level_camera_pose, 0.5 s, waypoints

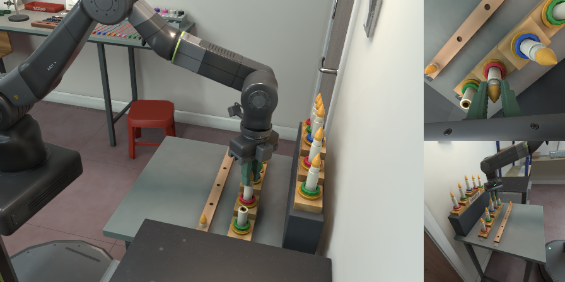R 112 561 706, 0 100 0, 81 0 59, 17. Base. Camera 680, 2 54 84, 100 -4 0
R528640427500600500581500559017 B500500500

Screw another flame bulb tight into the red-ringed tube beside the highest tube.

R528640427500600500588500453014
